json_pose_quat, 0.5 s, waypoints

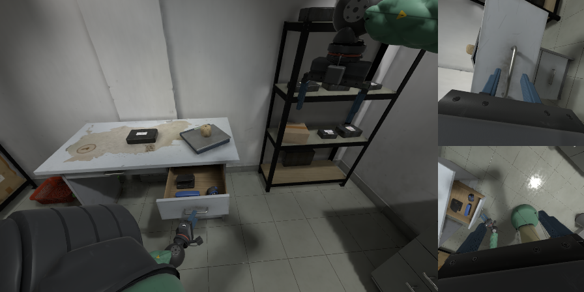R 630 125 684, 0 0 -100, 0 -100 0, 110. L 442 486 68, 91 39 -18, -14 -13 -98, 42. Camera 126 61 876, 62 52 -58, 64 -77 0
{"right": {"position": [0.630, 0.125, 0.684], "rotation": [0.001, 1.000, 0.000, -0.001], "gripper": 0.110}, "left": {"position": [0.442, 0.486, 0.068], "rotation": [0.522, -0.654, 0.401, -0.372], "gripper": 0.042}}

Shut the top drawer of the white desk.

{"right": {"position": [0.630, 0.124, 0.684], "rotation": [0.001, 1.000, 0.000, 0.000]}, "left": {"position": [0.464, 0.495, 0.065], "rotation": [0.521, -0.655, 0.401, -0.372], "gripper": 0.002}}
